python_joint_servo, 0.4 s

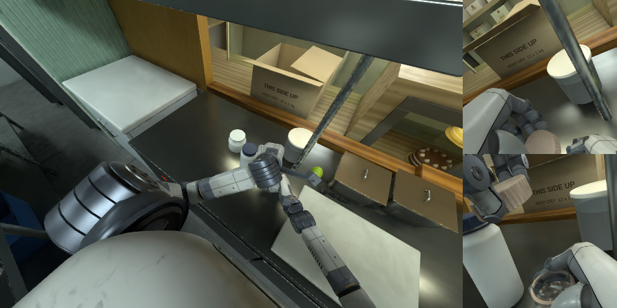R joints 22 18 -64 75 22 0 66, 419 115 51, 0 83 -55, 97 13 19, 18, tips 15 26 122, 22 57 123, 4 62 123, -12 70 121, -27 71 109. L joints 13 18 -38 130 -15 -99 56, 412 96 187, 20 -4 -98, -93 -32 -17, 39, tips 15 -18 124, 21 -71 125, 4 -74 125, -13 -66 122, -28 -68 109. Torso joints 719. Head 37 54. Camera 98 44 650, 46 35 -81, 61 -80 0
right.servo_j([0.379, 0.314, -1.118, 1.301, 0.389, 0.003, 1.152])
right.gripper.move(0.018)
right.move_thumb(0.015, 0.026, 0.122)
right.move_index(0.022, 0.057, 0.123)
right.move_middle(0.004, 0.062, 0.123)
right.move_ring(-0.012, 0.070, 0.121)
right.move_little(-0.027, 0.071, 0.109)
left.servo_j([0.224, 0.312, -0.663, 2.276, -0.265, -1.732, 0.980])
left.gripper.move(0.039)
left.move_thumb(0.015, -0.018, 0.124)
left.move_index(0.021, -0.071, 0.125)
left.move_middle(0.004, -0.074, 0.125)
left.move_ring(-0.013, -0.066, 0.122)
left.move_little(-0.028, -0.068, 0.109)
torso.move(0.719)
head.move(0.651, 0.950)

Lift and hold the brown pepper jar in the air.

right.servo_j([0.383, 0.309, -1.124, 1.283, 0.390, 0.014, 1.153])
right.gripper.move(0.004)
right.move_thumb(0.017, 0.062, 0.109)
right.move_index(0.020, 0.043, 0.118)
right.move_middle(0.005, 0.053, 0.119)
right.move_ring(-0.012, 0.062, 0.119)
right.move_little(-0.023, 0.065, 0.108)
left.gripper.move(0.024)
left.move_thumb(0.015, -0.030, 0.122)
left.move_index(0.021, -0.061, 0.123)
left.move_middle(0.005, -0.070, 0.124)
left.move_ring(-0.013, -0.065, 0.121)
left.move_little(-0.027, -0.068, 0.109)
